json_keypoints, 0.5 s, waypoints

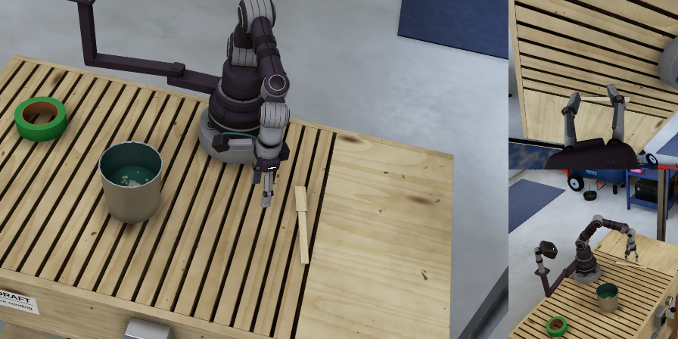R 262 102 1046, -1 -1 -100, -86 -51 1, 46. Camera 1053 175 1956, -67 -8 -73, -22 97 10
{"arm": {"points": [262.9, 102.8, 1166.3, 290.4, 118.8, 1045.9, 233.3, 85.1, 1046.7]}}

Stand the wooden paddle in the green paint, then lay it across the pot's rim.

{"arm": {"points": [270.0, 192.1, 1099.2, 274.1, 224.9, 979.1, 264.4, 159.2, 979.3]}}
